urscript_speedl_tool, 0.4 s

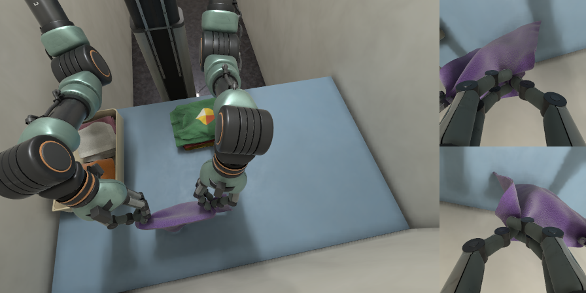R -184 488 40, 29 94 -20, 82 -14 55, 0, tips 0 0 143, 12 0 143, -12 8 147. L -16 488 74, -21 93 -29, 94 12 -31, 0, tips 0 6 145, 12 -9 145, -12 -7 148. Base. Camera 760, 0 92 40, 100 0 0

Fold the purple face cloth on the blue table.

speedl(in_tool([0.030, 0.006, 0.020, -0.06, 0.05, 0.01]), a=5) # right
rq_move(254) # right
set_thumb([0.000, 0.000, 0.000]) # right
set_index([0.000, 0.000, 0.000]) # right
set_middle([0.000, 0.000, 0.000]) # right
speedl(in_tool([0.029, -0.008, 0.020, 0.05, 0.05, -0.02]), a=5) # left
rq_move(255) # left
set_thumb([0.000, 0.000, 0.000]) # left
set_index([0.000, 0.000, 0.000]) # left
set_middle([0.000, 0.000, 0.000]) # left
set_base([0.000, 0.000, 0.000])
